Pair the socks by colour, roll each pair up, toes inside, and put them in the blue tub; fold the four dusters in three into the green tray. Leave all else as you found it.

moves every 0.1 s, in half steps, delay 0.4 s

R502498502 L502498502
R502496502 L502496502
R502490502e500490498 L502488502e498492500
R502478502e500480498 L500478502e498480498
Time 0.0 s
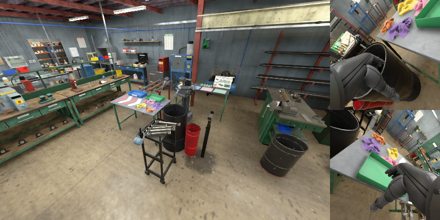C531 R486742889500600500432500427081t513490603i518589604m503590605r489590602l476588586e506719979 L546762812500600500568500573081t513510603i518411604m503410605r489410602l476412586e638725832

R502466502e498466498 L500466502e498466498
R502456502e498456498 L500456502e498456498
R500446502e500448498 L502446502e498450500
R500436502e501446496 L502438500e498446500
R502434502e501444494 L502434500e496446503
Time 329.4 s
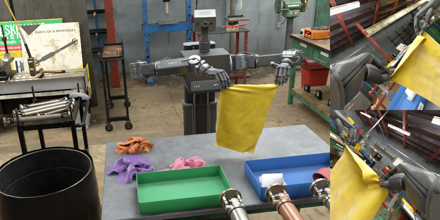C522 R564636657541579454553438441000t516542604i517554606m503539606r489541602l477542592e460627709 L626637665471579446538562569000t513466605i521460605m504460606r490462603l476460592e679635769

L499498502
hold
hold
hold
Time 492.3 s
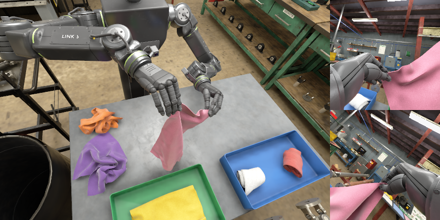C556 R513576304547572449549431447000t513535604i518543606m502538605r489539602l476540591e406571349 L547609325479533408428559537000t512468606i517456606m503458607r489462602l477460592e575649427

R488510490498500499500 L517456485513516462500
R488510490 L515458484513516462500
R490510490498498499500e493508499 L513458484512516463500
R489510488e493508499 L510456485510514465500
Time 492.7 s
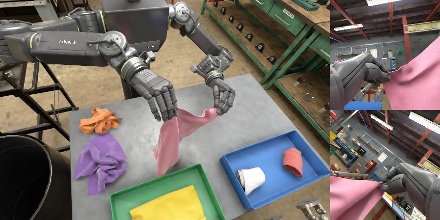C556 R511578301547572449549430448000t513535604i518543606m502538605r489539602l476540591e404573349 L552603322479545413448570549000t512468606i517456606m503458607r489462602l477460592e586635428

R490508490498500499500e494504501 L508456486509514466500
R489508491498500499500 L508458486511514468500
R491508492 L508460486509512469500
R491508492498500499500 L508460486510512472500
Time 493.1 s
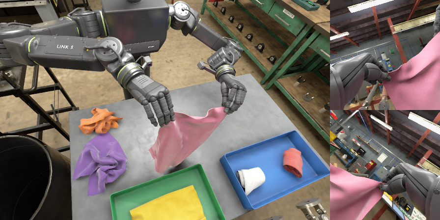C556 R509581299548571449549430449000t513535604i518543606m502538605r489539602l476540591e402575349 L555595319483557420472575559000t512468606i517456606m503458607r489462602l477460592e593619427

R491506492 L506462487509510473500
R491506492498498499500 L503464487509510473500
R492504494 L500468490508510478500
R494504498 L499476494505506484500
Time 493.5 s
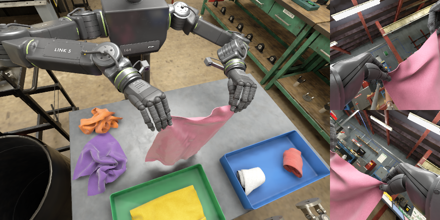C556 R508582297548570448549429449000t513535604i518543606m502538605r489539602l476540591e401576349 L557590317488564424489575565000t512468606i517456606m503458607r489462602l477460592e594611425

hold
hold
L500498503
R499498502
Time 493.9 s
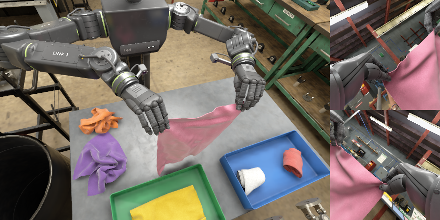C556 R506583295549570448549428450000t513535604i518543606m502538605r489539602l476540591e400577349 L558584314493569428504572569000t513468606i517456606m503458607r489462602l477460592e594603422

hold
hold
hold
hold
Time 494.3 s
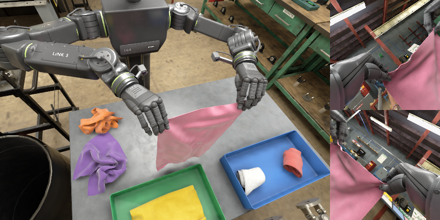C556 R506583296549570448549428450000t513535604i518543606m502538605r489539602l476540591e400577349 L558583314495570428506572569000t513468606i517456606m503458607r489462602l477460592e594601422

hold
hold
hold
hold
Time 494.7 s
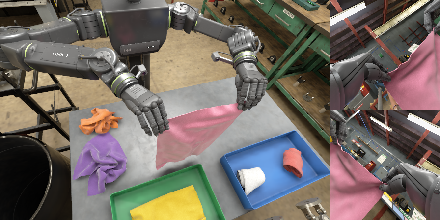C556 R506583295549570448549428450000t513535604i518543606m502538605r489539602l476540591e400577349 L558583314495570428506572569000t513468606i517456606m503458607r489462602l477460592e594601422

hold
hold
hold
hold
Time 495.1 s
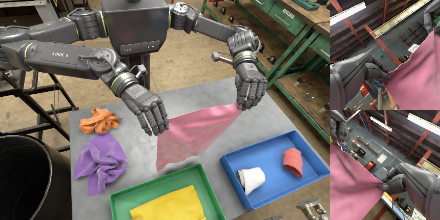C556 R506583295549570448549428450000t513535604i518543606m502538605r489538602l476540591e400577349 L558583314495570428506572569000t513468606i517456606m503458607r489462602l477460592e594602422

hold
hold
hold
hold
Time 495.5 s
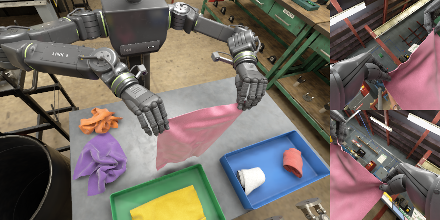C556 R506583295549570448549428450000t513535604i518543606m502538605r489539602l476540591e400577349 L558583314495570428506572569000t513468606i517456606m503458607r489462602l477460592e594602422

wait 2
R499502502 L499502502
R500518497502500501500 L501520498503500500500e500500500
R499536494506502502500 L504538495507500501500
R497550503509500505500 L500550503510500500500
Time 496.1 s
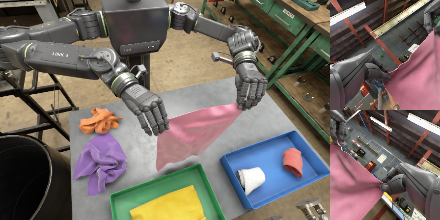C556 R506583295549570448549428450000t513535604i518543606m502538605r489539602l476540591e400577349 L558583314495570428506572569000t513468606i517456606m503458607r489462602l477460592e594602422

R493550518509500508500 L493552518513502500500
R484548546510498510500 L482548545514502498500
R474544567511498512500e473496511 L474546567517504498500
R470544579514498514500 L470544579520504498500
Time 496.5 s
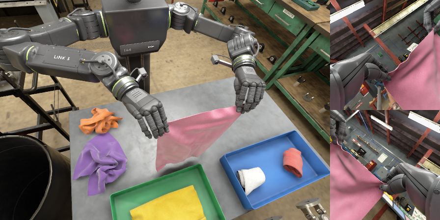C556 R506587295548571449549430448000t513535604i518543606m502538605r489539602l476540591e400578348 L559587313495571430505570571000t513468606i517456606m503458607r489462602l477460592e594602422

R470546581517498517500 L469548583525504497500
R472548583521496519500 L469550583528502497500
R471552584521496522500 L469552583531502497500
R471554587522498523500 L468552585532502498500
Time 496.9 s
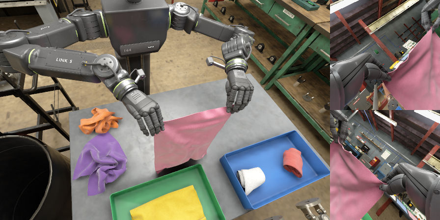C556 R503597304544578455554437444000t513535604i518543606m502538605r489538602l476540591e396580350 L555597323494578437507563577000t513468606i517456606m503458607r489462602l477460592e597604429

R470554589522498523500e490486510 L467554586534502496500
R471558587526498526500e494482508 L467558586535502498500
R471562584527498527500 L469564583537502496500
R472568580529500528500 L469568580539502496500
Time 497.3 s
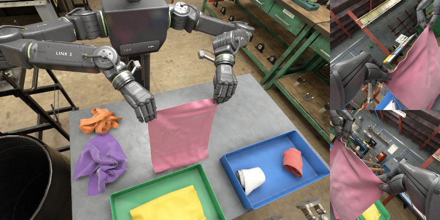C556 R499605316536586464561449439000t513535604i518543606m502538605r489538602l476540591e393579351 L551605335495586449509551585000t513468606i517456606m503458607r489462602l477460592e598603434

R474572577527500530500 L470570576541502494500e500496503
R475574575527500530500 L469572573541500494500e501500498
R475572572526500529500 L472572570539500496500e498502493
R478572569527500527500 L473572568539500496500e501492496
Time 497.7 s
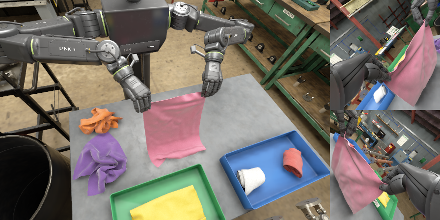C556 R493616331524594477567467434000t513535604i518543606m502538605r489538602l476540591e391577353 L545616350496594467510534594000t513468606i517456606m503458607r489462602l477460592e599603439

R477570566527500527500 L473570565538500497500e501486493
R481566562526500526500 L475566560537500496500e498478486
R481564559524500524500 L478564556534500496500e498478483
R483560553521498522500 L479558552531502497500e497478482
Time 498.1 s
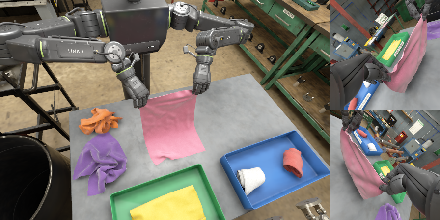C556 R489629344508599492571489430000t514535604i518543606m502538605r489538602l476540591e394577352 L541629363498599489511511599000t513468606i517456606m503458607r489462602l477460592e600603440

R483558550519498521500 L481556549529500495500
R484552546518500519500 L482552545527500496500
R486546540517500517500 L484546539524500496500
R491530527511500512500e518512491 L489530527517500498500e497476485
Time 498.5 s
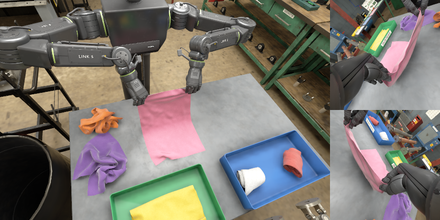C556 R485640355493600507571510430000t514535604i518543606m502538605r489539602l476540591e399578349 L537641374500599510511490599000t513468606i517456606m503458607r489462602l477460592e599600439

R494516513e511502496
L498502506
hold
hold
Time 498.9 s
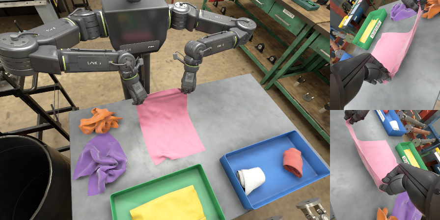C556 R482650363481597518569526432000t514535604i518543606m502538605r489539602l476540591e405581346 L534650382503596526511474596000t513468606i517456606m503458608r489462602l477460592e599599435

hold
hold
L497500500
R500500500
hold
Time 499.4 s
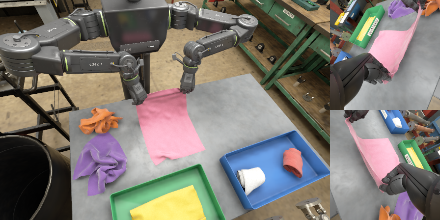C556 R482651364480596519569527433000t514535604i518543606m502538605r489539602l476540591e405581346 L534651383503596527510472596000t513468606i517456606m503458608r489462602l477460592e598596434

hold
hold
R500510503503500503500 L500510500503500500500e498496493
R502524501506500505500 L503524500506500499500e496494492
R503534500508500506500 L504534498508500499500e497498487
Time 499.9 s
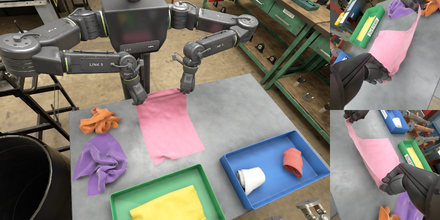C556 R482651364480596519569527433000t514535604i518543606m502538605r489539602l476540591e405581346 L533651382503596527510472596000t513468606i517456606m503458608r489462602l477460592e598596434

R503538497508500506500 L505536494508500499500e495504483
R507530488506500505500 L507530485508500499500
R510530478506500505500 L510530478
R515526463505500504500 L516526464506500499500
R518526453505500504500 L518524453506500499500
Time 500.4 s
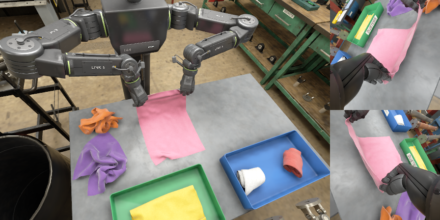C556 R482655364478595522568531434000t514535604i518543606m502538605r489539602l476540591e408584345 L534655382503595531510469595000t513468606i517456606m503458608r489462602l477460592e598596432

R519526448503500505500 L519526448507500498500
R519528448503500505500 L519528448507500498500
R519530451503500505500 L519530451507500498500
R519532454505500504500 L518532455507500498500
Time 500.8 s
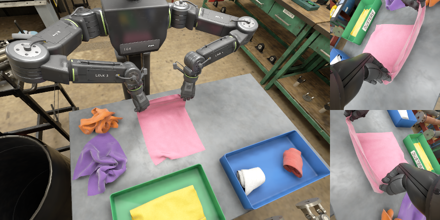C556 R484659360475593525567535435000t514535604i518543606m502538605r489538602l476540591e410585344 L536659378503594534510466593000t513468606i517456606m503458608r489462602l477460592e597597430

R517534457505500504500 L517534457506500499500
R517534460503500505500 L517534460506500499500
R514534460503500505500 L516534461507500498500
R515532463503500505500 L515532463507500498500
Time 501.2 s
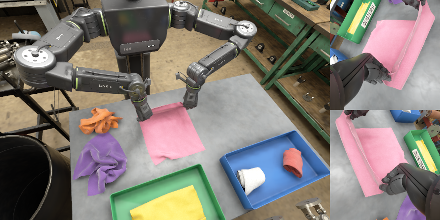C556 R488664351472592528566540436000t514535604i518543606m502538605r489538602l476540591e414588343 L539664369504592539510461591000t513468606i517456606m503458608r489462602l477460592e595598424

R512530466505500504500 L512530466507500498500
R511528468505500504500 L511528468506500499500e483510471
R508526471505500504500e527516499 L510524472504500498500e481508469
R507522475502500504500e524514499 L507520475504500498500e483508473
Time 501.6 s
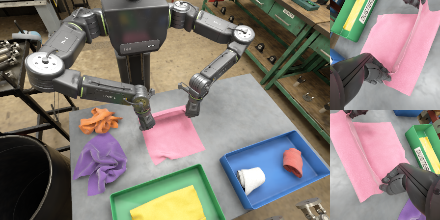C556 R491670344469590531564544437000t514535604i518543606m502538605r489539602l476540591e418593342 L542670362504590543510457590000t513468606i517456606m503458608r489462602l477460592e592601418

R504512485500500503500e518506499 L504512485e488506483
hold
hold
L499500502
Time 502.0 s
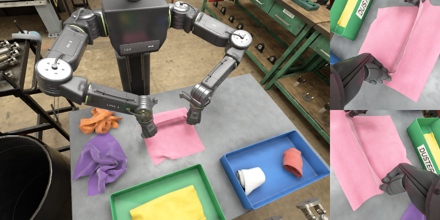C556 R493676338466588534563548439000t514535604i518543606m502538605r489539602l476540591e423597342 L544676356505588547510453588000t513467606i517456606m503458608r489462602l477460592e589603413

hold
hold
R500500500t501513494i498491496m501498498r500501500l500501501 Lt501477492i500511495m500507495r500499500l500499500
R498500499t500503498i499502500m500506500r500507501l498507502 Lt500492498i501502499m500498498r499491501l498493501
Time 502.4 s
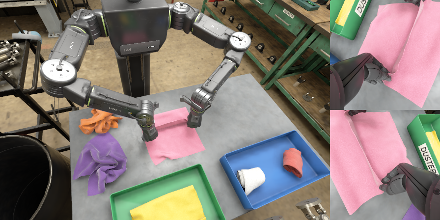C556 R494677336465587534562549439000t514535604i518543606m502538605r489539602l476540591e425597342 L545677354505587548509451587000t513467606i517456606m503458608r489462602l477460592e588604411

R500498497498498499500t499489500i500510500m500515500r499515501l499514501 L500498500t499509500i501490500m500488499r499483500l498484501
R500498497t499483501i500514500m500519501r500518500l501518500 L501496498497500500500t500511498i500484500m500484500r499481501l500479500
R502496494497500497500t499483501i500515499m501516500r500514500 L502496494t500515497i500485499m501489499r501490499l502486499
R502496491495500496500t500491501i500508499m501509500r501507499l501507499 L503496493494500501500t500509498i500491499m501492499r501494499l502494499
R503494490494500495500m501503500r501503499l501503499 L503494490492500501500t500504500i500498500l501499499
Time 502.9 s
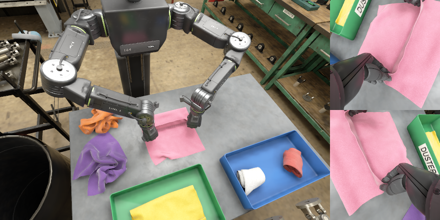C556 R494677336465587534562549439000t513536603i518545606m503539605r489540602l476542592e425597342 L545678354505587548509452587000t513467606i517456606m503459606r489459603l476458592e588604411

R503492487493500492500i500499500 L504492488489500501500m500497500
R503488487492500491500t500501500r500501500 L504488485489500501500
R504486485490500490500 L504486485486500502500
R503482487489500488500 L506482487486500502500
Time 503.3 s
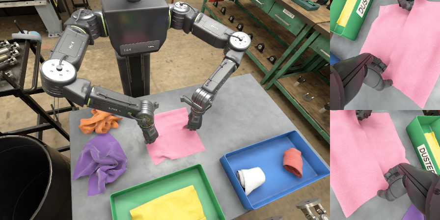C556 R494677334466588533563547439027t512520604i518560605m503559605r489558603l476559592e424597342 L546677353505588547510453588025t513480604i518441605m504444605r489443602l476439592e588604411

R503478490489500488500 L505478491486500502500
R499472494489500488500 L501472496486500502500
R497470500489500488500 L499470502483500502500
R494468508489500488500 L497468510483500502500
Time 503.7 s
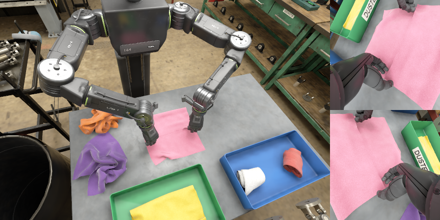C556 R495676332470591529565541437027t513519605i518559605m504559605r490560602l477561592e423597342 L547676350504591541510459591027t513480605i518441606m504441605r489441602l477439591e589603413

R492470519489502488500 L495470519483500502500
R484474539487506487500e465484505 L489474540480494502500
R478480559483512486500e462490505 L482480560476488501500
R472486573480516484500e464502507 L478486575474484500500
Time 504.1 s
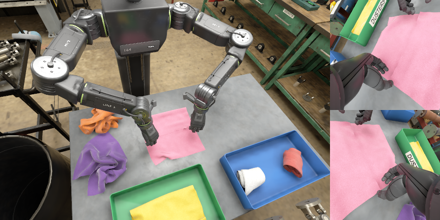C556 R496672330477595522568532434027t513520605i518559605m504559605r490560602l477561592e419595342 L547672348503594533510467594027t513480605i518441606m504441605r489441602l477439591e591602416

R473494578481518482500e465514505 L477492579473482501500
R473504578481518482500e472526503 L477504579475482503500
R473514575481516482500e485536503 L477514576476484501500e514522555
R475528570481514485500 L478530569477486500500
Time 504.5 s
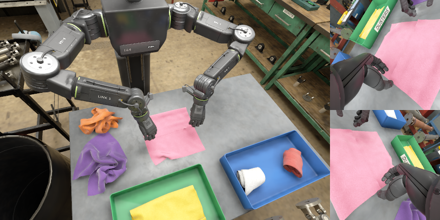C556 R494667335485598515568522430027t513520605i518559605m504559605r490560602l477561592e413592343 L546668353502598521508479597027t513480605i518441606m504441605r489441602l477439591e595602423

R478542559481512485500 L479542561477488500500
R485558544486508489500 L485556544482492501500
R491564527491504492500 L490562528487496500500
R496548515 L494548513
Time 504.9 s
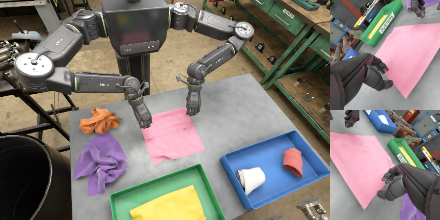C556 R489667347496600504561505421027t513520605i518559605m504559605r490560602l477561592e408596344 L542668366500600505497495600027t513480605i518441606m504441605r489441602l477439591e598605435

R498526506 L498526506
hold
hold
hold
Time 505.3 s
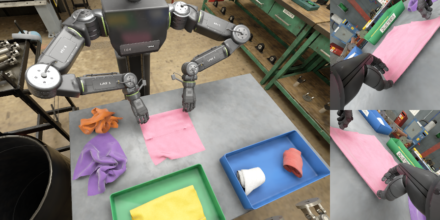C556 R487676355504600495557494418027t513520605i518559605m504559605r490560602l477561592e409607344 L539676374500600494492506599027t513480605i518441606m504441605r489441602l477439591e598612440

hold
R499500502 L499500502
R497502500 L499502502
hold
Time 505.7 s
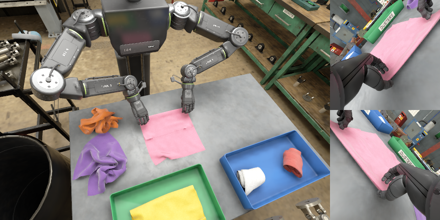C556 R487679356504600494557493418027t513520605i518559605m504559605r490560602l477561592e409609344 L539679375500600493492507599027t513480605i518441606m504441605r489441602l477439591e598614440

R499502502 L497502500
R499502502
L499502502
hold
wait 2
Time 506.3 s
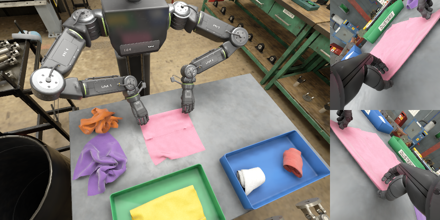C556 R487680356504600494557493418027t513520605i518559605m504559605r490560602l477561592e409610344 L539680375500600493492507599027t513480605i518441606m504441605r489441602l477439591e598614440

hold
R499502502 L500500500
L498502499
R499502502 L497504500
L499504502
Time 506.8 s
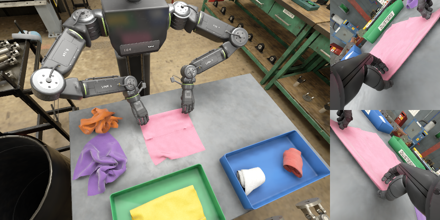C556 R487680356504600494557493418027t513520605i518559605m504559605r490560602l477561592e409610344 L539680375500600493492507599027t513480605i518441606m504441605r489441602l477439591e598614440

L499502502
R499500502
hold
hold
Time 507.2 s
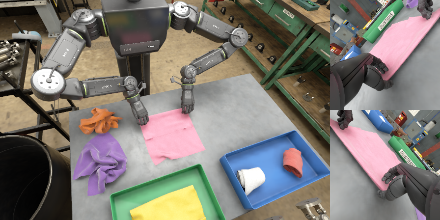C556 R487681356504600494557493418027t513520605i518559605m504559605r490560602l477561592e409610344 L539681375500600493492507599027t513480605i518441606m504441605r489441602l477439591e598614440

L499500502
R499502502
L499502502
L499502502
hold
R500500500
hold
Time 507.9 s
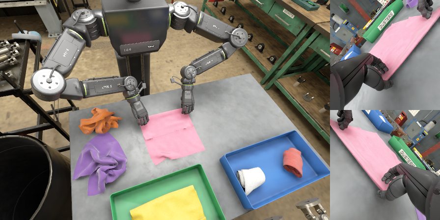C556 R487681356504600494557493418027t513520605i518559605m504559605r490560602l477561592e409611344 L539681375500600493492507599027t513480605i518441606m504441605r489441602l477439591e598615440

hold
R499500502
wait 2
R499502502 L499502502t499501499
hold
